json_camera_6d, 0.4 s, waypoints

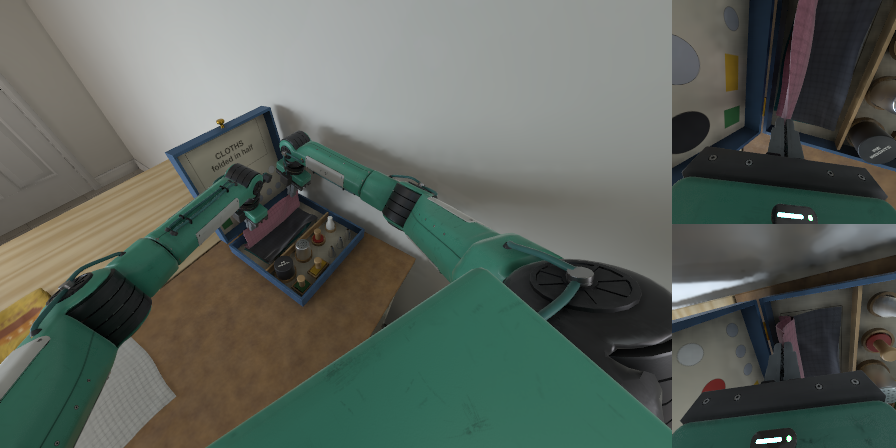R -156 -112 917, -20 53 82, 77 60 -20, 2. L -268 4 818, -18 53 83, 77 60 -21, 2. Base. Head -31 49. Camera 1518, 0 -66 -75
{"right": {"position": [-0.156, -0.112, 0.917], "rotation": [0.604, -0.593, 0.533, 0.772, 0.602, -0.204], "gripper": 0.002}, "left": {"position": [-0.268, 0.004, 0.818], "rotation": [0.606, -0.600, 0.523, 0.774, 0.597, -0.212], "gripper": 0.002}, "base": [0.000, 0.000, 0.000], "head": [-0.548, 0.848]}

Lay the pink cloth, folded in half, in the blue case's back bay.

{"right": {"position": [-0.126, -0.068, 0.933], "rotation": [0.604, -0.592, 0.534, 0.778, 0.585, -0.231], "gripper": 0.000}, "left": {"position": [-0.237, 0.047, 0.833], "rotation": [0.606, -0.595, 0.528, 0.779, 0.578, -0.244], "gripper": 0.000}, "base": [0.000, 0.000, 0.000], "head": [-0.548, 0.848]}
